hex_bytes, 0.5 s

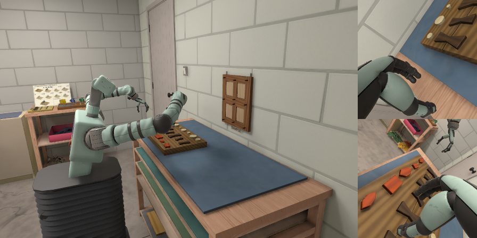R -64 409 1374, -1 100 2, -48 -3 88, 60, tips 12 3 104, 17 75 106, 4 76 105. L -311 424 1821, 0 100 0, -99 0 -15, 50, tips 13 -8 104, 17 -71 106, 3 -71 105. Base. Camera 568, -1 27 96, 100 3 0

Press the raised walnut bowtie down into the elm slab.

done
